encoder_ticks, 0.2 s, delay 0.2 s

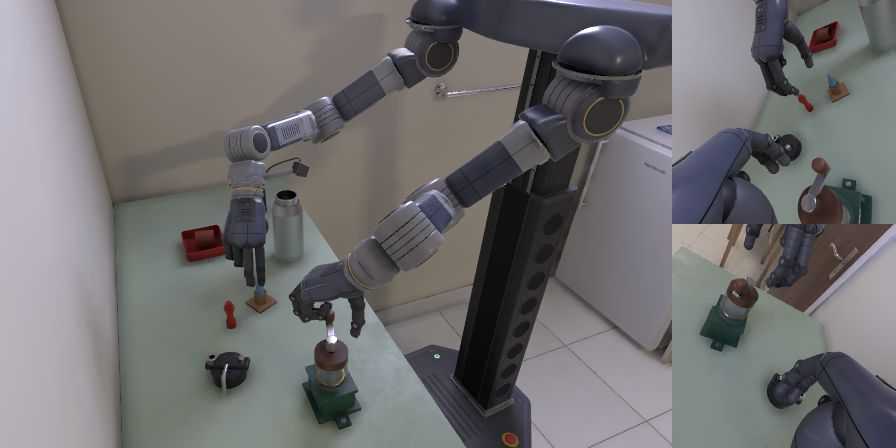R joints 15 60 -60 60 69 -66 -36, 596 -7 1004, 0 0 -100, 41 91 0, 54, tips 15 12 124, 24 81 125, 6 82 126, -10 40 66, -21 39 60. L joints -19 52 56 82 -4 -109 -82, 549 213 1038, 1 0 -100, -59 81 0, 68, tips 15 -5 124, 24 -88 125, 6 -88 125, -10 -41 65, -21 -39 58. Torso joints 700. Base. Camera 796 709 1575, -38 -75 -54, -89 45 1
2220,2730,1370,2729,2838,1296,1642,54,15,12,124,24,81,125,6,82,126,-10,40,66,-21,39,60,1832,2641,2681,2977,2000,804,1117,68,15,-5,124,24,-88,125,6,-88,125,-10,-41,65,-21,-39,58,700,0,0,2048

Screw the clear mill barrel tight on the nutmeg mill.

2220,2729,1370,2728,2838,1297,1641,54,15,13,124,24,81,125,6,82,125,-10,40,65,-21,39,60,1736,2638,2691,3171,1943,763,1275,68,15,-5,125,24,-88,125,6,-88,125,-10,-40,66,-21,-39,59,701,0,0,2048
